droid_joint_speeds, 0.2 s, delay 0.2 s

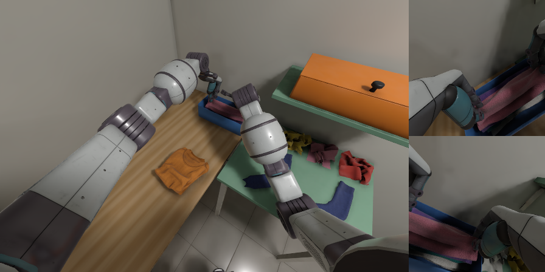R joints 38 16 -13 104 -15 -95 55, 745 -301 115, 14 -4 -99, 66 -74 12, 0, tips 24 55 150, 29 77 154, 6 70 155. L joints 81 -2 -55 43 56 -64 -10, 893 -151 116, -13 4 -99, -71 69 12, 0, tips 22 -37 153, 30 -58 154, 6 -56 152. Torso joints 526. Base. Head -7 51. Camera 156 -9 695, 62 -8 -78, -12 -99 0

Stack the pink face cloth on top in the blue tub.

[0.00, 0.00, -0.01, 0.00, -0.01, 0.00, 0.00, 1.00, 0.000, 0.000, 0.000, 0.000, 0.000, 0.000, 0.000, 0.000, 0.000, 0.05, -0.07, 0.00, -0.15, 0.01, -0.03, -0.05, 1.00, 0.000, 0.000, 0.000, 0.000, 0.000, 0.000, 0.000, 0.000, 0.000, 0.000, 0.000, 0.000, 0.00, 0.00, 0.00]
